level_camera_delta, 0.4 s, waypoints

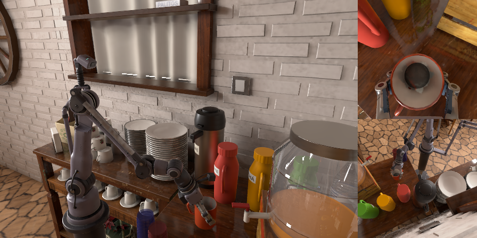R 98 619 696, 49 86 10, 18 1 -98, 76. Camera 1541, 0 34 94, 100 1 0

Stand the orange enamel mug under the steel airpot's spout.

R491500507500499500487
